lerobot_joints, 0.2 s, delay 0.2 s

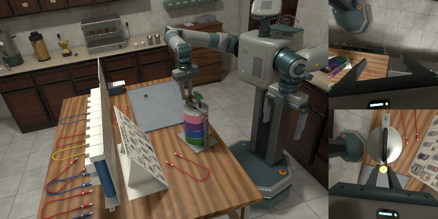R joints 109 16 -95 90 -72 91 -12, 600 -15 254, 0 0 -100, 100 -9 0, 31. L joints -19 123 22 101 120 -84 21, 506 502 305, 0 0 -100, 0 100 0, 128. Torso joints 694. Base. Camera 1219 963 915, -37 -76 -53, -86 49 -11
{"right_j1.pos": 109.2, "right_j2.pos": 16.3, "right_j3.pos": -95.0, "right_j4.pos": 90.1, "right_j5.pos": -71.8, "right_j6.pos": 90.7, "right_j7.pos": -11.7, "right_grip.pos": 24, "left_j1.pos": -18.9, "left_j2.pos": 122.7, "left_j3.pos": 21.7, "left_j4.pos": 100.8, "left_j5.pos": 120.2, "left_j6.pos": -84.0, "left_j7.pos": 20.9, "left_grip.pos": 100, "t1.pos": 693.9, "forward.pos": 0.0, "left.pos": 0.0, "turn_left.pos": 0.0}

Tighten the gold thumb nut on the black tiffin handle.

{"right_j1.pos": 105.6, "right_j2.pos": 16.6, "right_j3.pos": -89.8, "right_j4.pos": 90.3, "right_j5.pos": -75.1, "right_j6.pos": 94.4, "right_j7.pos": -68.2, "right_grip.pos": 24, "left_j1.pos": -18.9, "left_j2.pos": 122.7, "left_j3.pos": 21.6, "left_j4.pos": 100.9, "left_j5.pos": 120.1, "left_j6.pos": -83.9, "left_j7.pos": 20.9, "left_grip.pos": 100, "t1.pos": 694.7, "forward.pos": 0.1, "left.pos": -0.2, "turn_left.pos": 0.0}
